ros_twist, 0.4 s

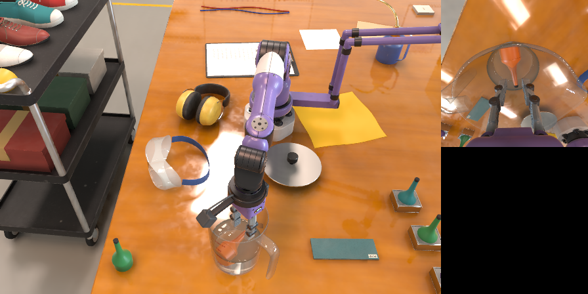R 425 -54 93, -4 -3 -100, -70 -72 5, 28. Camera 874 -54 762, -71 -7 -70, -10 100 0

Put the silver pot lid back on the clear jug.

twist: {linear: {x: 0.004, y: -0.009, z: 0.091}, angular: {x: -0.12, y: -0.28, z: 0.16}}
gripper: {position: 0.028}
